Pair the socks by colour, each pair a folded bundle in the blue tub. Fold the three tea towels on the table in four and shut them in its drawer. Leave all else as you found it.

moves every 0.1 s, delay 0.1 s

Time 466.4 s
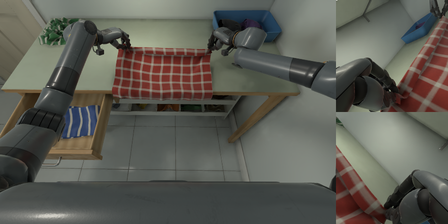C561 R554621407485593534462463584000t516542622i524554626m506553624r487548621e605561292 L448620408524593528439537430000t515449621i525439625m506434624r486441621e416593291 E500560

R500501508 L500501504
R500502512 L500502507
R501502513 L500502507
R500500509 L500500504
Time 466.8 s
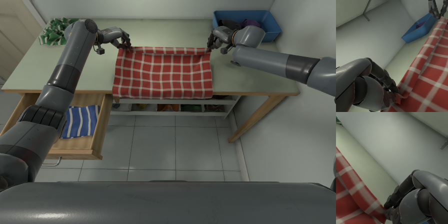C561 R554622412485593534461463584000t516542622i524554626m506553624r487548621e601559296 L448621410524593528439537430000t515449621i525439625m506434624r486441621e418591293 E500560

R501497502 L500498499
R500491493 L500490492
R500484485 L499484486
R501482480 L499483482
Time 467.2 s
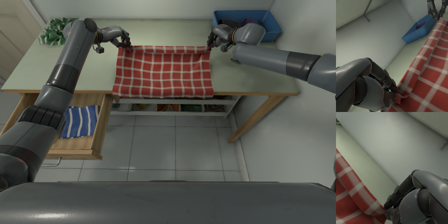C561 R554619409485593534462463584000t516542622i524554626m506553624r487548621e604558294 L448617408524593528439537430000t515449621i525439625m506434624r486441621e416592291 E500560

R500484478e518491483 L500484479
R500486476 L500486476
R499489473 L499488474
R499491472m500492496 L498490472
